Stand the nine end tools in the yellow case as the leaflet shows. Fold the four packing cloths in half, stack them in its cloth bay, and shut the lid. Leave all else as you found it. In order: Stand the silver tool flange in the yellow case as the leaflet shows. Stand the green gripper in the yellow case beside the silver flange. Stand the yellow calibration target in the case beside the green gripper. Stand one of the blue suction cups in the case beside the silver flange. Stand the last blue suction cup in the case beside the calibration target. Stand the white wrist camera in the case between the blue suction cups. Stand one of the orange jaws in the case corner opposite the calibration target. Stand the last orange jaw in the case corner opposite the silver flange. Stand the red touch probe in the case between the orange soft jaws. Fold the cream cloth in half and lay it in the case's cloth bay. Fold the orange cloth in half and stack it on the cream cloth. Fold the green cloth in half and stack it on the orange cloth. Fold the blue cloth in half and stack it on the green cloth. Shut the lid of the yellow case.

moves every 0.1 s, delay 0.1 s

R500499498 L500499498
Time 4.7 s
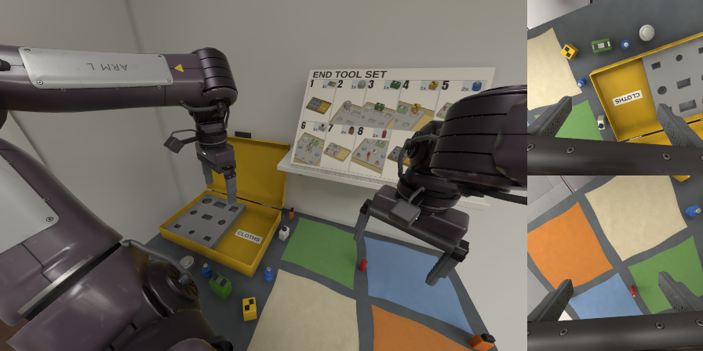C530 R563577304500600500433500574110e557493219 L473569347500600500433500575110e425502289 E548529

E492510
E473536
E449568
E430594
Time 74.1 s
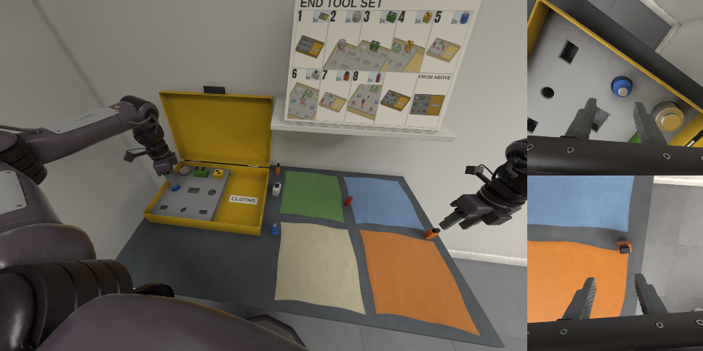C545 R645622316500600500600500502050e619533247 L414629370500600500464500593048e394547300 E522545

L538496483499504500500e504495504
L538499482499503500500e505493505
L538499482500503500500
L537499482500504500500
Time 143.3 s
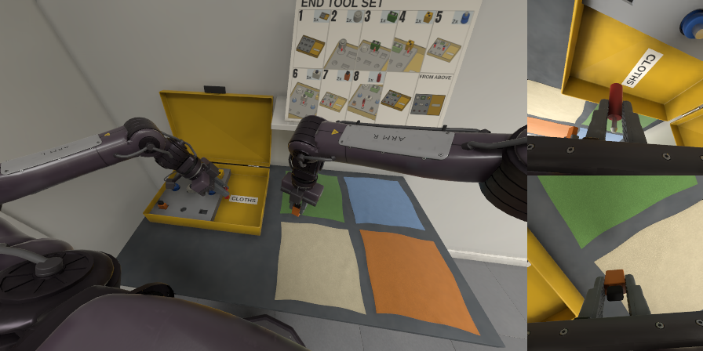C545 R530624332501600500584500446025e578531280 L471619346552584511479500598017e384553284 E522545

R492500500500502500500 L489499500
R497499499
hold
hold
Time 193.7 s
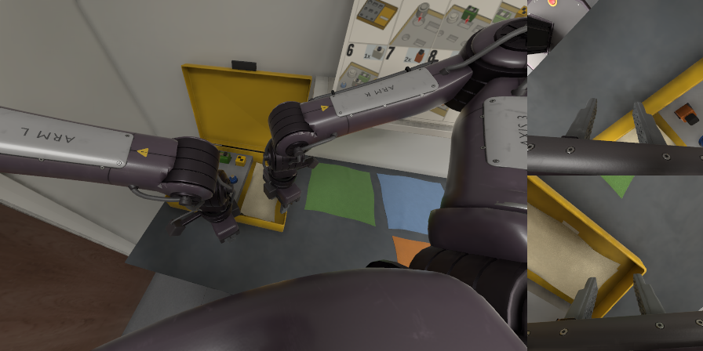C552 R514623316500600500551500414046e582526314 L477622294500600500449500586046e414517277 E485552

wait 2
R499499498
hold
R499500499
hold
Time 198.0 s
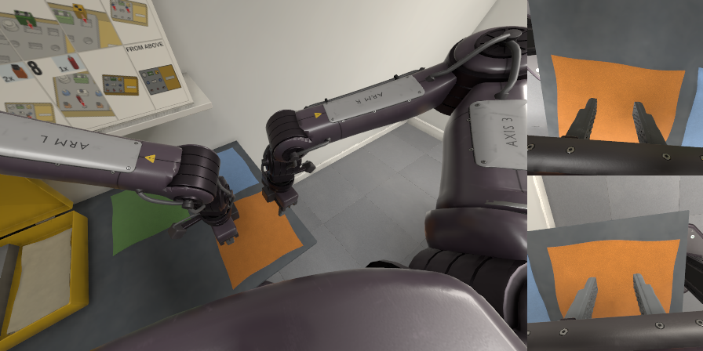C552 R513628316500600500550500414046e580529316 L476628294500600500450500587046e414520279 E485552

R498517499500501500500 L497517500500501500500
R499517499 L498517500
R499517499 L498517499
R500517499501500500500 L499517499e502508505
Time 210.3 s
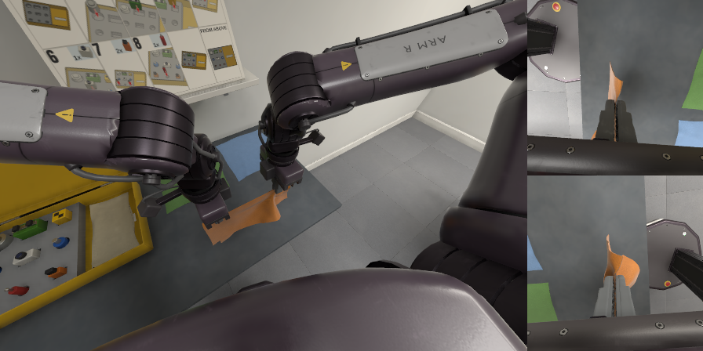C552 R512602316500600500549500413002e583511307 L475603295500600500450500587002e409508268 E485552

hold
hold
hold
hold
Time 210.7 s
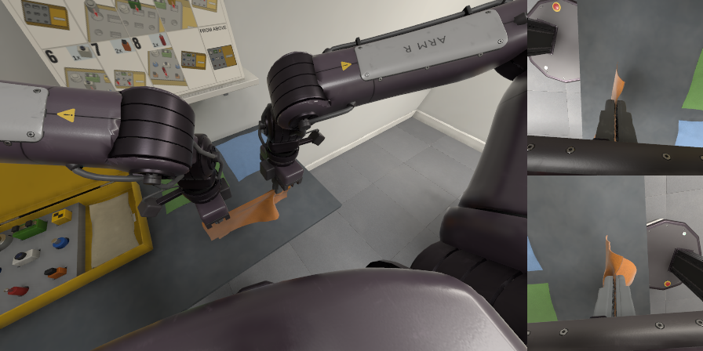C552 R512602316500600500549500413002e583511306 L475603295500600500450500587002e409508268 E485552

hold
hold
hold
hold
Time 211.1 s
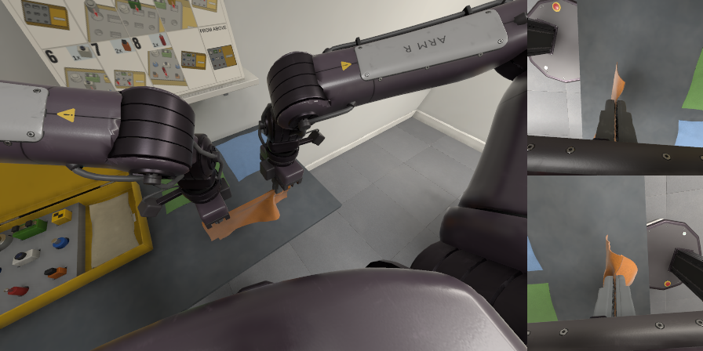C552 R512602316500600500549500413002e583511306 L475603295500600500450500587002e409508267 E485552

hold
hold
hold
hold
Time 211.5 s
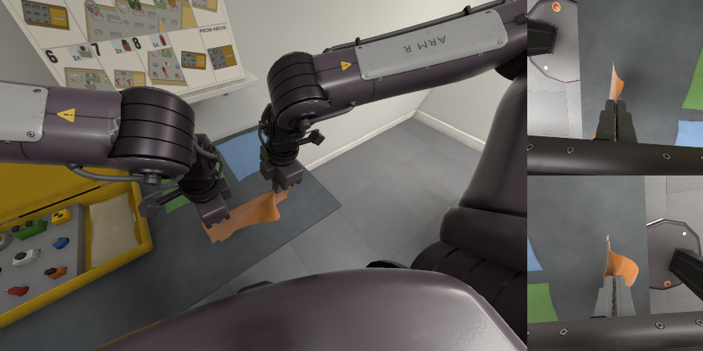C552 R512602316500600500549500413002e583511306 L475603295500600500450500587002e409508268 E485552

hold
hold
hold
hold
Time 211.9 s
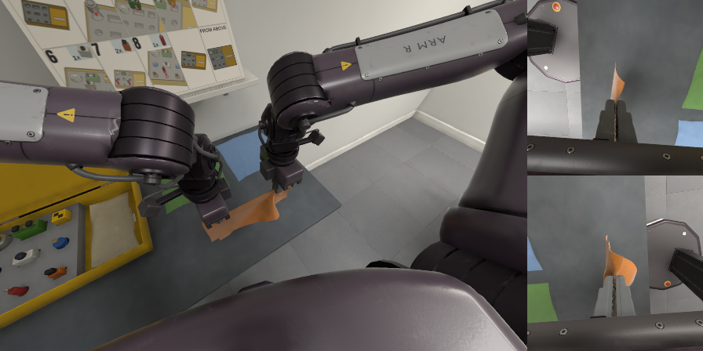C552 R512602316500600500549500413002e583511306 L475603295500600500450500587002e409508268 E485552

hold
hold
hold
hold
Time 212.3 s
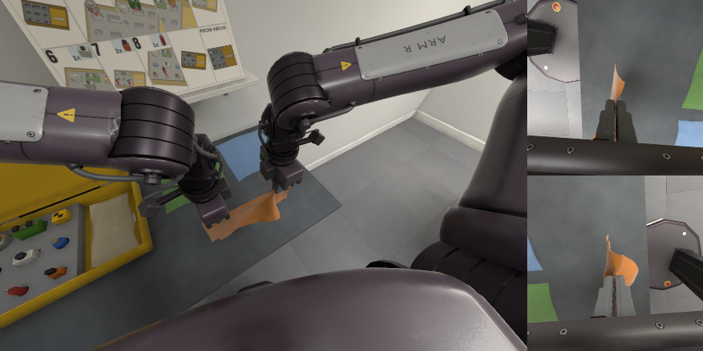C552 R512602316500600500549500413002e583511306 L475603295500600500450500587002e409508268 E485552

hold
hold
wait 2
R501501497 L501501497
R502503495 L502503495500501500500
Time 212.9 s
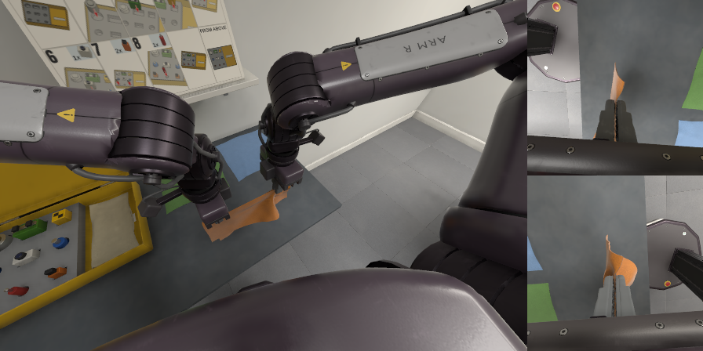C552 R512602316500600500549500413002e583511306 L475603295500600500450500587002e409508268 E485552

R504506493 L504506492
R505508491 L505508490
R506511489 L506510489
R506512488 L506512489
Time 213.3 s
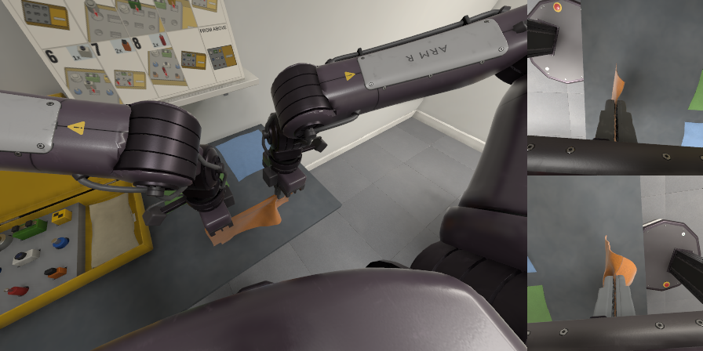C552 R514606313500600500549500413002e584513307 L477606291500600500451500587002e410509269 E485552

R506513488 L506514489
R506514489 L505514488
R506514490 L505514489
R506514490 L505515490
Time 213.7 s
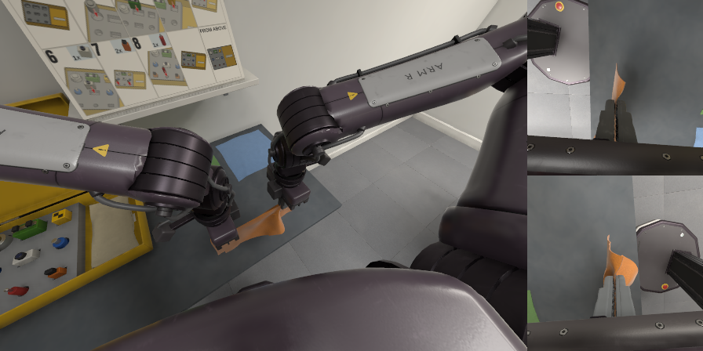C552 R517612308500600500549500413002e585515308 L479612287500600500451500587002e412512273 E485552

R505515491 L505515491
R503516493e497505504 L503516493e507506508
R500516499 L499516499
R496515504 L496515504
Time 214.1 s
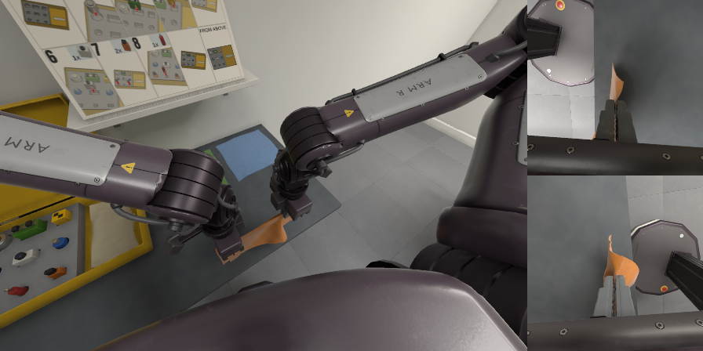C552 R518618305500600500549500413002e585518310 L481618284500600500451500587002e415515277 E485552

R494514508 L494514508
R493513510 L493513509
R493513510 L493513510
R494513510 L493512510
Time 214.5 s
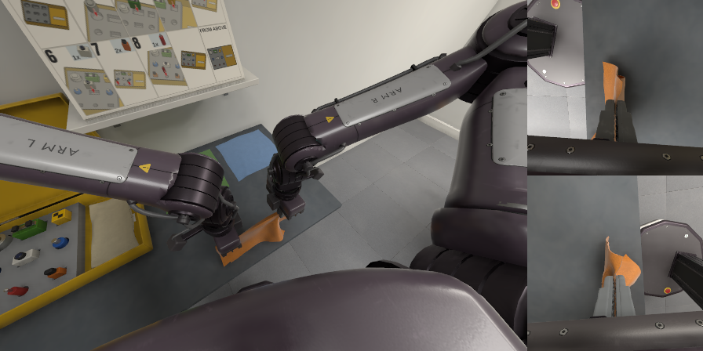C552 R516625309500600500549500413002e582521313 L479625287500600500451500587002e415519279 E485552

R494512510 L493512510
R493511510 L493512510
R492511511 L493512510
R493512511 L492512511
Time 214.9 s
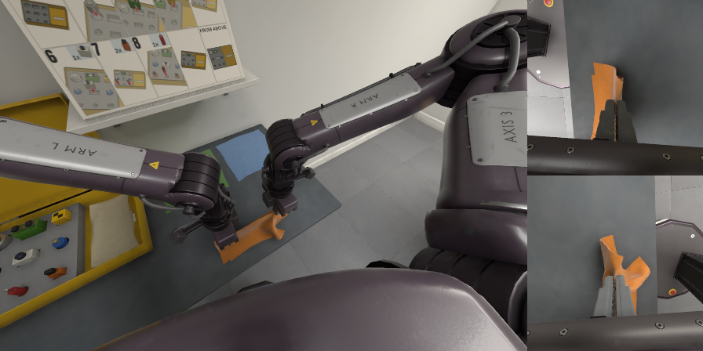C552 R513631314500600500549500413002e577525316 L476631293500600500451500587002e414522280 E485552

R493512511 L492512511e500505502
R493512510 L493512510
R493512510e489505505 L493512510
R494512510e489504504 L493512510
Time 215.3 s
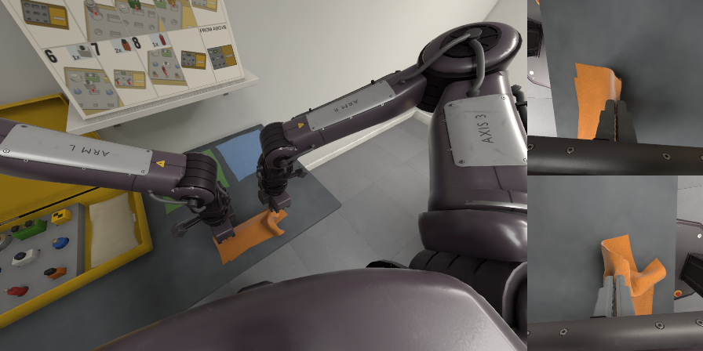C552 R510637319500600500549500413002e573528318 L472637298500600500451500587002e414525281 E485552

R493512511 L493512511
R493512511 L493512510
R494512510 L493512510
R494511510 L494512510
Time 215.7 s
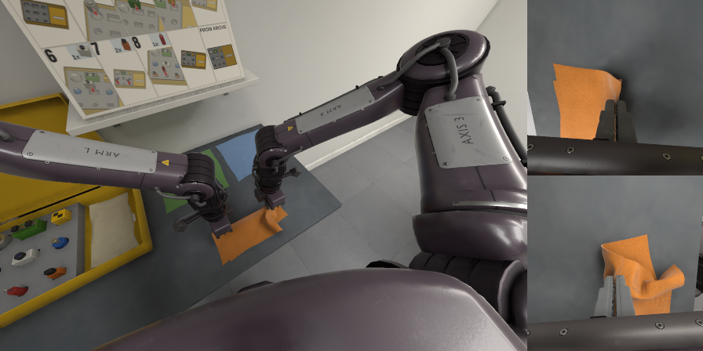C552 R507642324500600500549500413002e568530320 L469642303500600500451500587002e413528282 E485552

R494510509 L495510508
R495508507 L495507507
R497505504 L496505504
R499503502 L498503502
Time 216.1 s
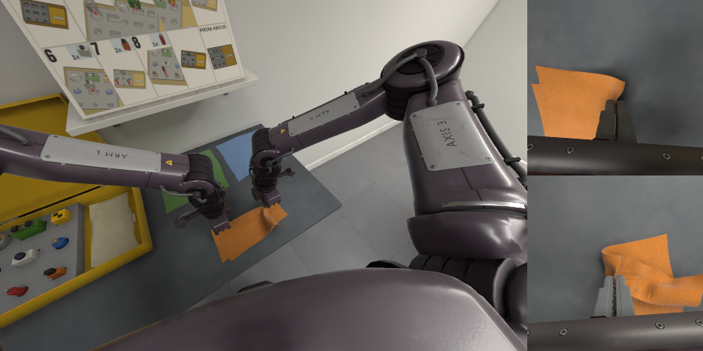C552 R504647328500600500549500413002e565534321 L467647307500600500451500587002e413531283 E485552

L499501500
hold
hold
R500500500500500500528 L500500500500500500528
hold
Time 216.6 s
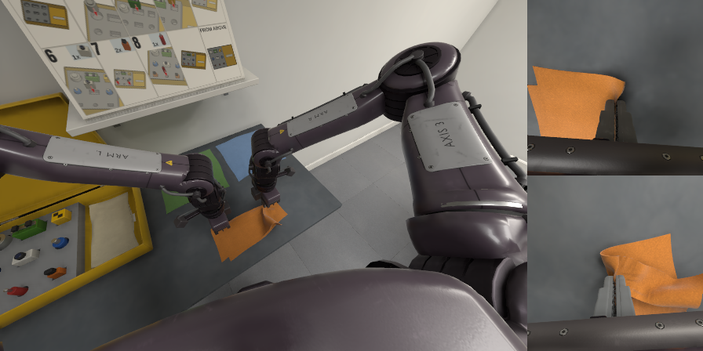C552 R504647329500600500549500413002e564534322 L467647307500600500451500587002e413532283 E485552

hold
R501500498
hold
R500500499
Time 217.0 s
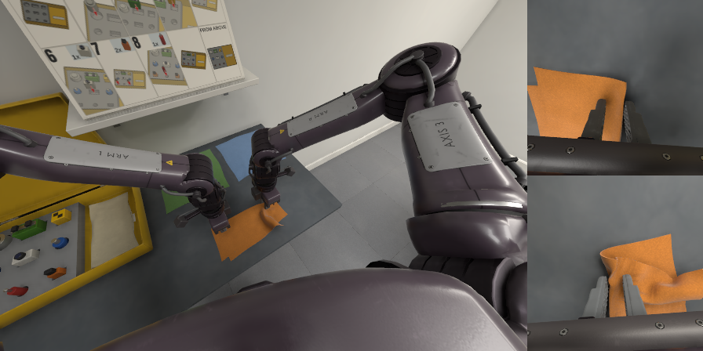C552 R504647329500600500549500413026e564534321 L467648308500600500451500587030e413532283 E485552

hold
L500499499
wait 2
R500497500 L500497500
R499493501 L499493501
R499489501501499500500 L498489501500499500500
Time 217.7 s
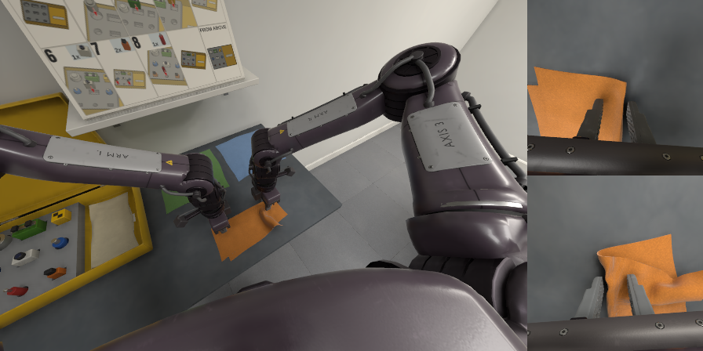C552 R504648329500600500549500413030e564534321 L467647307500600500451500587030e413532283 E485552

R499486501 L498487501e502492498
R499483501500500500500 L499484500
R499482500 L500482500
R500481499 L501481498
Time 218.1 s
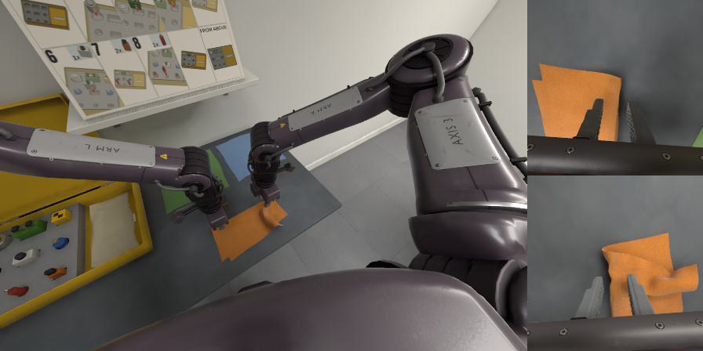C552 R504642330500600500550500413030e565531320 L466642309500600500450500587030e412528281 E485552

R501481497 L501481498
R501481497e504489496 L501481497
R502482496e504490496 L502482496
R503484495e504491496 L502484495
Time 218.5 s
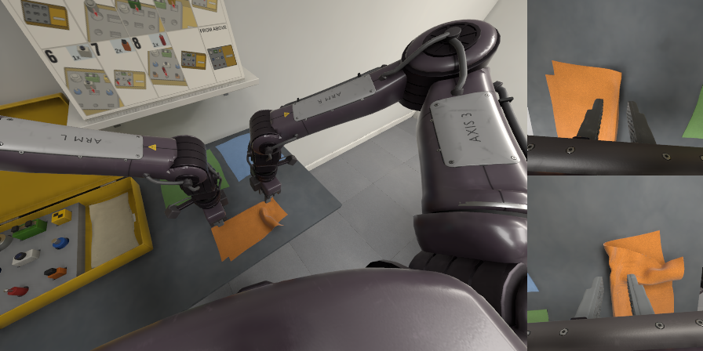C552 R504634329500600500550500413030e568527319 L466634308500600500450500587030e411524279 E485552

R503487495 L502488495
R502491496 L502491497
R501495498 L501494498
R500497499 L500497498
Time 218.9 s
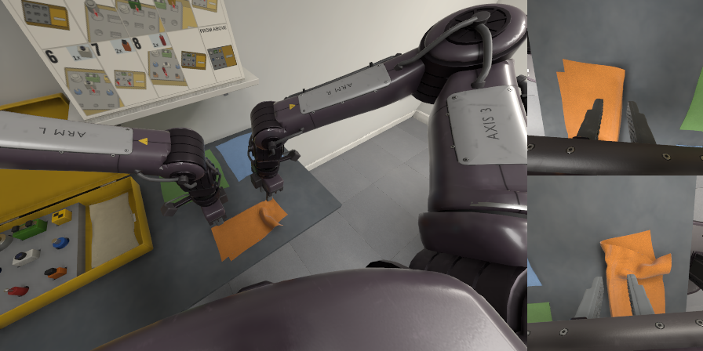C552 R505629328500600500550500413030e570523317 L467629307500600500450500587030e410521277 E485552

hold
hold
hold
R500500498500498500540 L500500497500500500504
R500500496500495500540 L500500496
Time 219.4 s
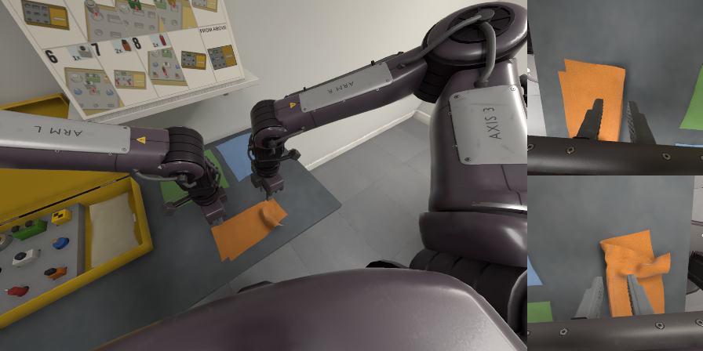C552 R505628328500600500550500413030e570523317 L467628306500600500450500587030e410520276 E485552

R501500494500491500540 L500500495
R501499493500489500540 L500500493
R502500492500487500540 L500500491
R502500491500485500530 L500501490
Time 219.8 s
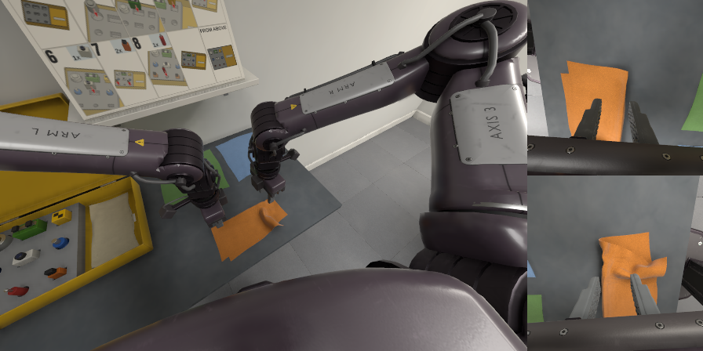C552 R505628326500600500560500420046e570523317 L467628304500600500450500587034e410521276 E485552

R502501491500484500500 L500501490
R501501491500484500500e498496498 L500501490e501498500
R501501491500484500500e497494498 L500502491
R502501491500484500500 L500502491
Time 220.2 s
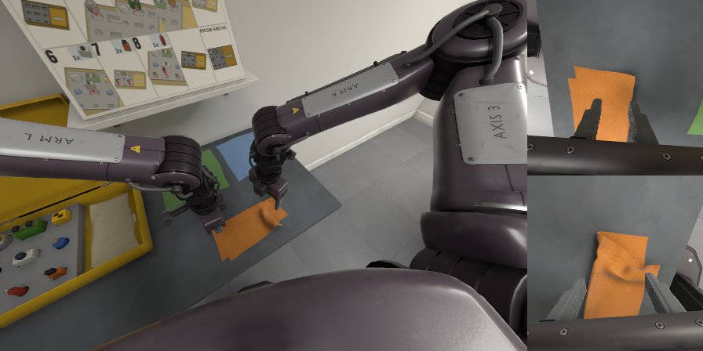C552 R506628323500600500575500434076e570521316 L467628301500600500450500587034e409520276 E485552

R502501492500484500500 L500503490
R502501492500484500500 L500503491
R502502492500485500500 L500503491
R503502492500485500500 L500504491
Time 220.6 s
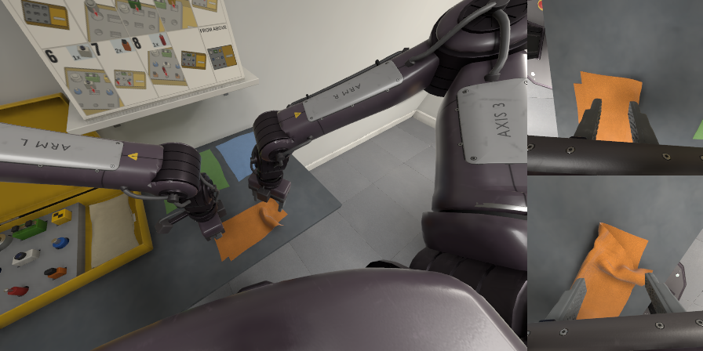C552 R507629319500600500591500458076e570520316 L467630297500600500450500587034e408521275 E485552

R503502492500484500500 L500504491
R502501493500484500500 L501504492
R502501492500484500500 L501505492
R502502492500484500500 L500505492
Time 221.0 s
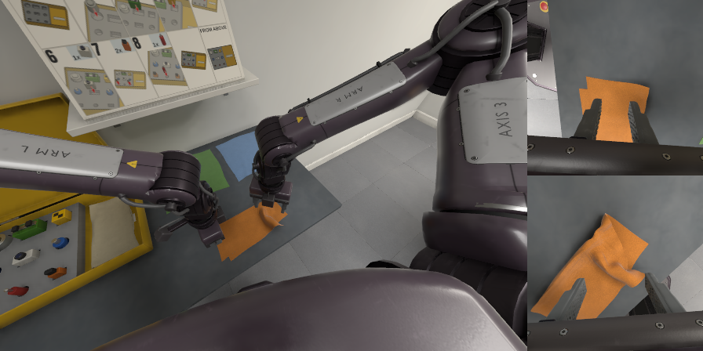C552 R508630316500600500598500480076e570519315 L467632294500600500450500587034e408522276 E485552

R503503493500484500500e497497499 L500505493
R503503493500484500500e497496499 L501506493
R502502493501485500500 L501506492
R503503493501485500500 L501506493
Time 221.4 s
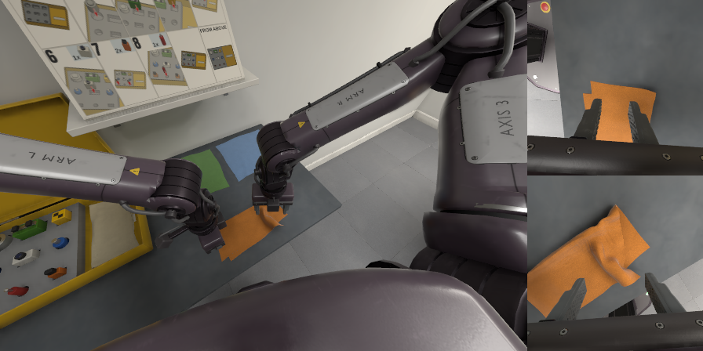C552 R509631313500600500600500505076e569518315 L468634291500600500450500587034e408524277 E485552

R503504493500484500500e503507503 L501507495
R503504493500484500500e505511504 L501508495
R503504494500485500500 L501508496
R502503494500485500500 L501507496500501500500
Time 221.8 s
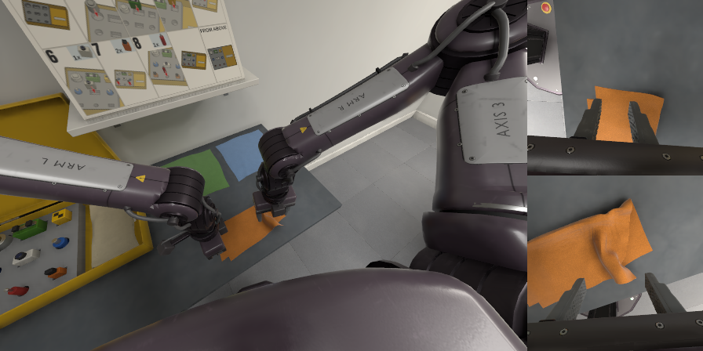C552 R510633310500600500596500529076e570520316 L468638288500600500450500587034e408526278 E485552

R502503494500487500500 L500506497
R502502495500489500500 L500505498
R501502497500492500500 L500504498
R501501498500495500500 L500502498
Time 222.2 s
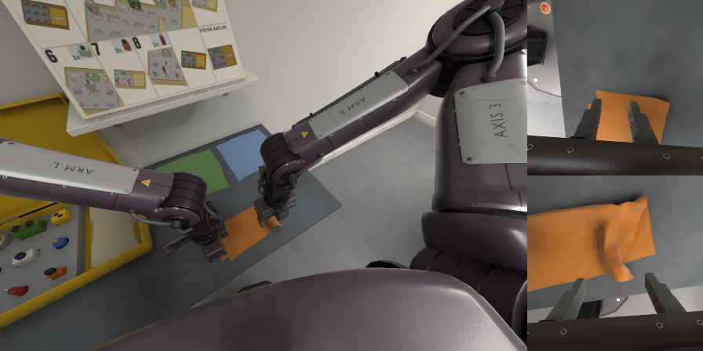C552 R511634309500600500589500546076e570520316 L468640287500600500451500587034e409528279 E485552

hold
L500500499
hold
hold
R500502499
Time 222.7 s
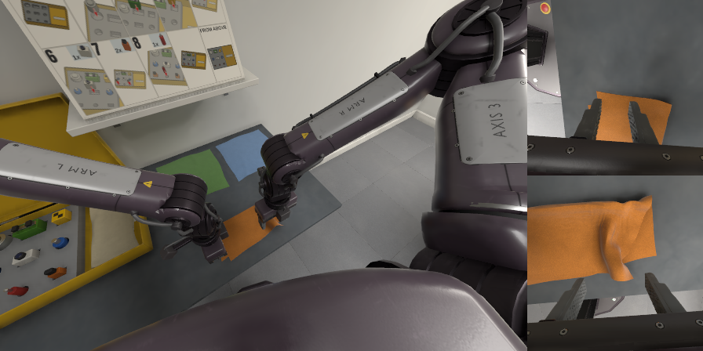C552 R511635308500600500586500552076e570520316 L468641287500600500451500587034e409528279 E485552

R501504498
R501507498
R501510498e501513506
R501512498e503519507
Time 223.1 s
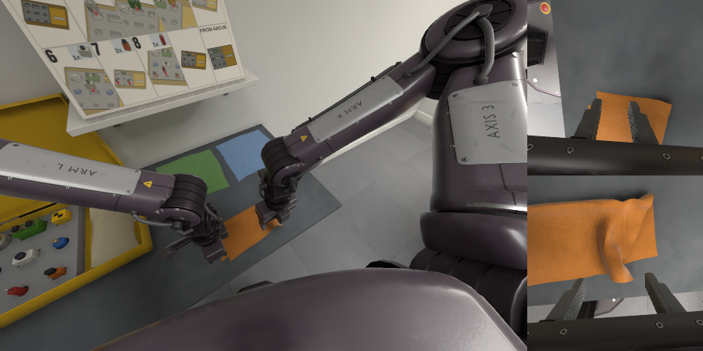C552 R512638308500600500586500552076e569522317 L468641287500600500451500587034e409528279 E485552

R501513498e503518507
R501514498e501518506
R500514499e502520506
R500512499e503519505
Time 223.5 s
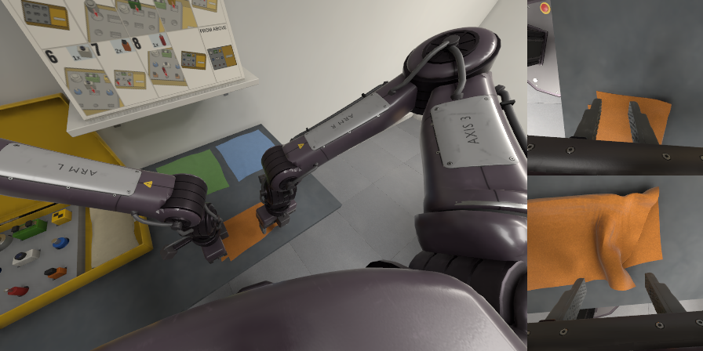C552 R512644307500600500586500552076e570529319 L468642287500600500451500587034e409528279 E485552

R500509499e502514503
R500507499e502513502
R500504499e504511502
hold
